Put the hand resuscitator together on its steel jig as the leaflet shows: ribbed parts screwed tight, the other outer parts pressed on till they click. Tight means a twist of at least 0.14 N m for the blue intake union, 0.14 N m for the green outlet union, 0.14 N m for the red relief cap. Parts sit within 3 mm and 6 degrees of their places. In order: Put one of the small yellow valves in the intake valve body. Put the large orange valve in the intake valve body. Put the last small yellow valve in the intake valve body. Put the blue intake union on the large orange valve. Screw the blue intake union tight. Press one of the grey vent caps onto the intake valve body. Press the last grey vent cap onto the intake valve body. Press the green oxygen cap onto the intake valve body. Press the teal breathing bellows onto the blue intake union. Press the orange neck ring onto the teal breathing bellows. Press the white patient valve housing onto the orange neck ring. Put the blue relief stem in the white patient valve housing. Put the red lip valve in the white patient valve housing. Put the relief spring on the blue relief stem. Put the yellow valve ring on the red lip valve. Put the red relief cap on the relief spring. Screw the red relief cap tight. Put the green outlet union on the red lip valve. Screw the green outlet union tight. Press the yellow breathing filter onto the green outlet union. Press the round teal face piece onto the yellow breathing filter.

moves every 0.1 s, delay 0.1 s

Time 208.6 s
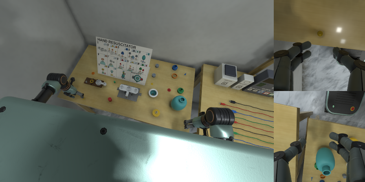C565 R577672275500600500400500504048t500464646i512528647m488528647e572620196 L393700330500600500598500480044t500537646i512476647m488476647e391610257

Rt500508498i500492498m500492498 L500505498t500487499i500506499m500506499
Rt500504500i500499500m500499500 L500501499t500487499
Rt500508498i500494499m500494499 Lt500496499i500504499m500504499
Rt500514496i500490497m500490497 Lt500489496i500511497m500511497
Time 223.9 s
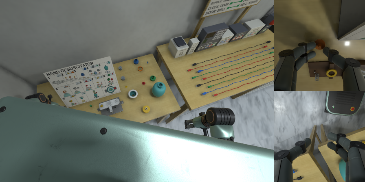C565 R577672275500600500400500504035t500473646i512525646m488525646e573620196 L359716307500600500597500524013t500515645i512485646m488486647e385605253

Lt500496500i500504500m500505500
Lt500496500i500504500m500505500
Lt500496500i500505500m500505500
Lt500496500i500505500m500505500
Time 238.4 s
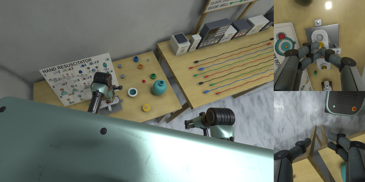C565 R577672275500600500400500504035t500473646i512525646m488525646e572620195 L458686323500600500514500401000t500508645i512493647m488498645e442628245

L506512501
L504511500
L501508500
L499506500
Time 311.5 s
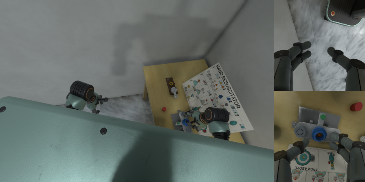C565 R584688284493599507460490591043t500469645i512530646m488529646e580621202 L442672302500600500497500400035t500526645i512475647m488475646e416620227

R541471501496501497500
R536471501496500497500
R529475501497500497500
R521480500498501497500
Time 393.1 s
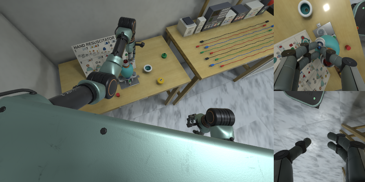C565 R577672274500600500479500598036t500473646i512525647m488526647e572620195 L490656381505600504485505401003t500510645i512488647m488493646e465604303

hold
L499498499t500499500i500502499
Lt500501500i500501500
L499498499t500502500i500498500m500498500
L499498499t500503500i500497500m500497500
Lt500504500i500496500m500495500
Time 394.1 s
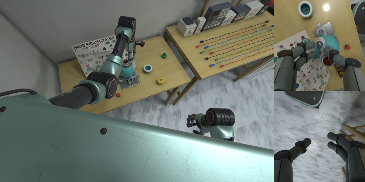C565 R577672274500600500479500598036t500473646i512525647m488526647e572620194 L490654381505600504485505401021t500520646i512480647m488483646e465604303

L483469497500504500500
L467479493499508499500t500501500m500498500
L455497490498512499500
L449511489499515500500
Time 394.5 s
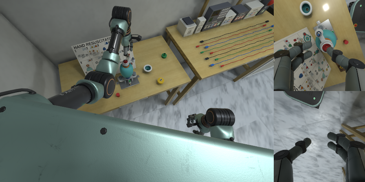C565 R577672274500600500479500598036t500473646i512525647m488526647e572620195 L483643380506600504479505402032t500525646i512476647m488477647e461605303

L451520489499516500500
L454528488499516500500
L458531488500516500500
L460534487500516501500
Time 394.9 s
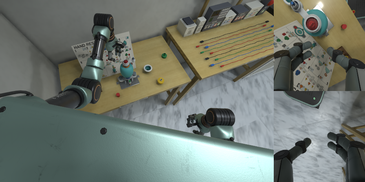C565 R577672274500600500479500598036t500473646i512525647m488526647e572620195 L464651376507600501457504410032t500525646i512476647m488476647e446612299

L462534487500515501500
L462535486500514501500
L462535485500514500500
L462535484500514500500
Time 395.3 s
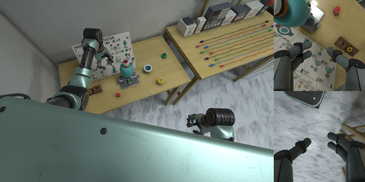C565 R577672274500600500479500598036t500473646i512525647m488526647e572620195 L447666371506600500438503421032t500525646i512476647m488476647e433616292

L462535483501513501500
L462533483501512501500
L462531482501512501500
L461529481501511501500
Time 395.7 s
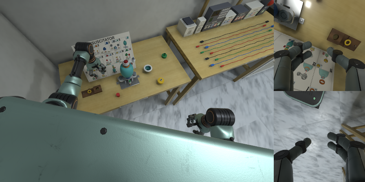C565 R577672274500600500479500598036t500473646i512525647m488526647e572620195 L431681364505600499424503435033t500525646i512476647m488476647e422618285

L460529479501511502500
L460526479501511502500
L460524479501511502500
L466520483501509502500
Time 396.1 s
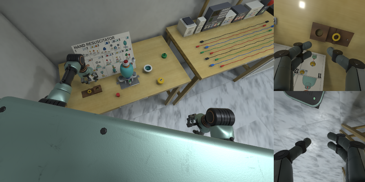C565 R577672274500600500479500598036t500473646i512525647m488526647e572620195 L414694356503600499414502449033t500525646i512476647m488476647e412617279

L473517486501507502500
L485512491
L495507496
L501503499
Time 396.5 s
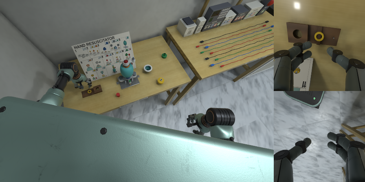C565 R577672274500600500479500598036t500473646i512525647m488526647e573620195 L402701350501600500409501458033t500525646i512476647m488476647e408616275

hold
hold
hold
hold
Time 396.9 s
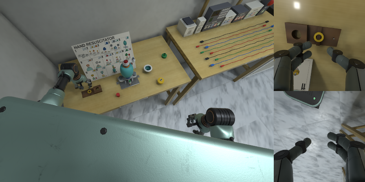C565 R577672274500600500479500598036t500473646i512525647m488526647e572620195 L402702350500600500409501458033t500525646i512476647m488476647e408616276

L502507496500503500500
L503516493500506501500
L504520492500507501500
L504520494500507500500
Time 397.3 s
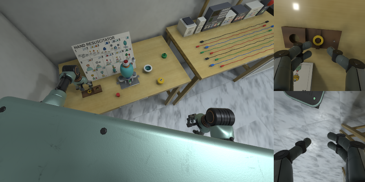C565 R577672274500600500479500598036t500473646i512525647m488526647e572620195 L403707349500600500407500463033t500525646i512476647m488476647e409617276

L502517496500504500500
L501516498
L501511499
L500506500
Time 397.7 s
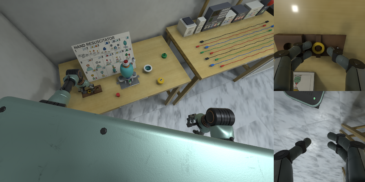C565 R577672274500600500479500598036t500473646i512525647m488526647e572620195 L404715348500600500405500467033t500525646i512476647m488476647e413618278

hold
L500500499
hold
hold
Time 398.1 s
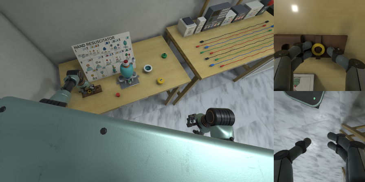C565 R577672274500600500479500598036t500473646i512525647m488526647e572620195 L404716348500600500406500467032t500525646i512476647m488476646e414618279

hold
hold
L501499500
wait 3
Lt500495500i500505500m500504500
hold
Lt500495500i500505500m500504500
Lt500495500i500505500m500504500
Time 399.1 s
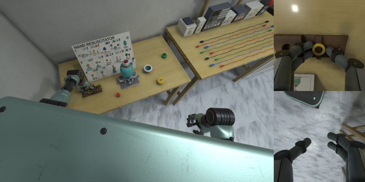C565 R577672274500600500479500598036t500473646i512525647m488526647e572620195 L404716348500600500406500467026t500522646i512479647m488479646e414618280

Lt500500499i500500499m500504500
Lt500498499i500502499m500501500
Lt500494498i500505499m500502499
Lt500489497i500508498m500505498
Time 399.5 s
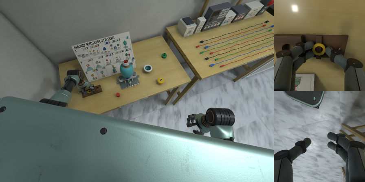C565 R577672274500600500479500598036t500473646i512525647m488526647e572620195 L404716348500600500406500467024t500522646i512480647m488481647e414618280

L500494500t500491497i500507498
L498485502
L498474504
L501465504i500508498
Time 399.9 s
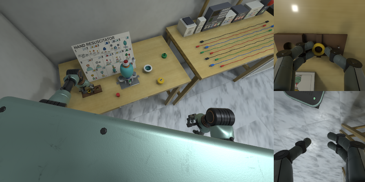C565 R577672274500600500479500598036t500473646i512525647m488526647e572620195 L404713348500600500405500467021t500519645i512480647m488481646e413618278

L510459502500501499500t500492497m500506498
L519456500499504499500t500491497i500509497m500507498
L530459499499507499500t500490497i500510497
L540463499498509499500m500507498
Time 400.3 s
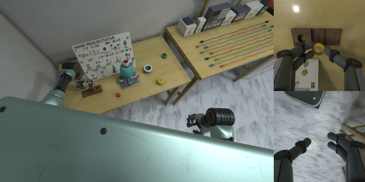C565 R577672274500600500479500598036t500473646i512525647m488526647e573620195 L407697350500600500405500470021t500519645i512480647m488482646e408617273

L547469499498510500500
L550475502499510500500
L552477503499510499500
L551476505499510499500
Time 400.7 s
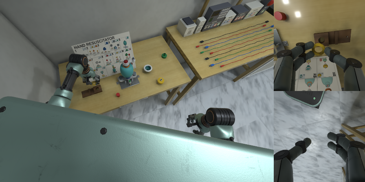C565 R577672274500600500479500598036t500473646i512525647m488526647e572620195 L426684350500600498401500483021t500519645i512481647m488482646e415621272

L548475506500510499500
L547472508501509499500
L545469509500509499500
L543467511500509500500
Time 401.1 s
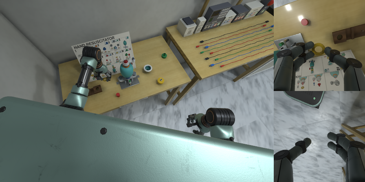C565 R577672274500600500479500598036t500473646i512525647m488526647e572620195 L447673353502600498400501497021t500519645i512481647m488482646e431623276

L541466515501509500500
L539465518501509499500
L535465522500510499500
L531465527500511500500
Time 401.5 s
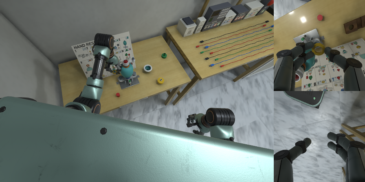C565 R577672274500600500479500598036t500473646i512525647m488526647e572620195 L464659359502600499401502511021t500519645i512481647m488482646e448620284

L528466531501512501500
L524467534501512501500
L520477532501511501500
L515497524501509501500
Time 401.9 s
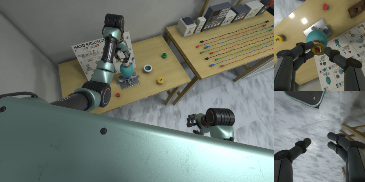C565 R577672274500600500479500598036t500473646i512525647m488526647e572620195 L476645372501600499404501527021t500519645i512481647m488482646e459610299

L509510513501506500500
L503510504
L499505500
L499502499
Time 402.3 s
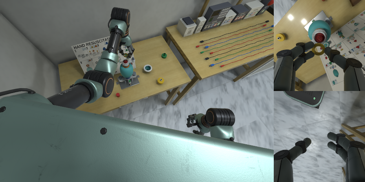C565 R577672274500600500479500598036t500473646i512525647m488526647e572620194 L481646379500600499407500536021t500519645i512481647m488482646e461604304

L499500499
hold
hold
hold
hold
